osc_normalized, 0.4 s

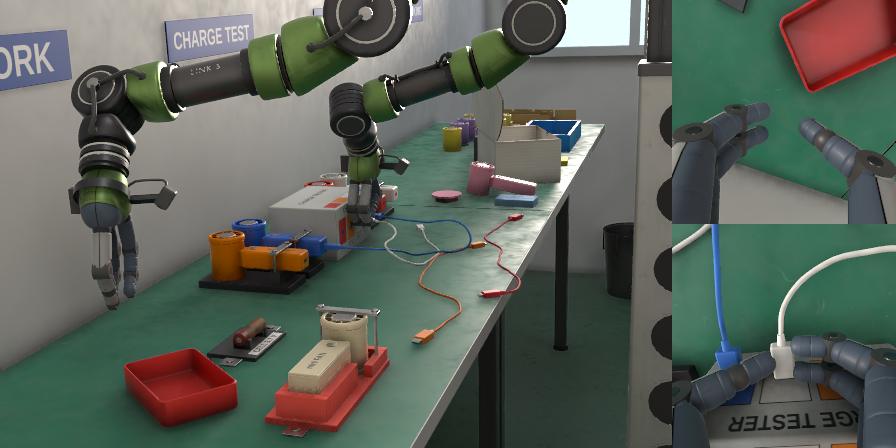R 429 -252 840, -1 0 -100, -1 100 0, 11, tips 0 -15 127, 12 13 129, -12 13 129. L 533 409 918, -1 -1 -100, -34 94 0, 24, tips 0 21 146, 12 -20 146, -12 -21 147. Base. Camera -117 1325 1263, 35 -90 -24, -94 -35 -5

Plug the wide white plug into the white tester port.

[0.033, -0.004, 0.002, 0.000, 0.000, 0.000, 1.00, 0.000, 0.000, 0.000, 0.000, 0.000, 0.000, 0.000, 0.000, 0.000, -0.003, 0.000, 0.002, 0.000, 0.000, 0.000, 0.61, 0.000, 0.000, 0.000, 0.000, 0.000, 0.000, 0.000, 0.000, 0.000, -0.002, 0.000, 0.000]
